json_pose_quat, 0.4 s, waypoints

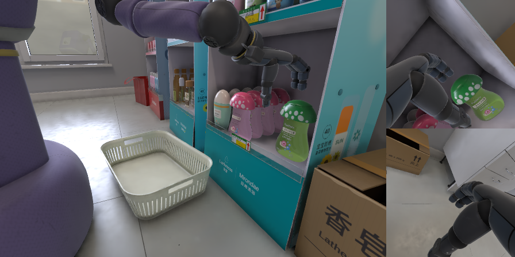R 528 -343 471, 0 0 -100, 100 0 0, 83, tips 17 -11 104, 26 92 107, 7 92 107. L 678 335 357, 26 29 -92, -75 -55 -38, 72, tips 16 4 106, 26 -84 107, 7 -84 107. Camera 625 -125 429, -30 89 -35, 95 32 -1
{"right": {"position": [0.528, -0.343, 0.471], "rotation": [0.001, -0.707, -0.707, 0.001], "gripper": 0.083, "thumb": [0.017, -0.011, 0.104], "index": [0.026, 0.092, 0.107], "middle": [0.007, 0.092, 0.107]}, "left": {"position": [0.678, 0.335, 0.357], "rotation": [0.188, -0.879, 0.436, -0.052], "gripper": 0.072, "thumb": [0.016, 0.004, 0.106], "index": [0.026, -0.084, 0.107], "middle": [0.007, -0.084, 0.107]}}

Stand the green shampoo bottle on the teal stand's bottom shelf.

{"right": {"rotation": [0.000, -0.707, -0.707, 0.001]}, "left": {"position": [0.612, 0.292, 0.360], "rotation": [0.189, -0.878, 0.436, -0.052], "thumb": [0.017, 0.004, 0.106], "index": [0.026, -0.083, 0.107]}}
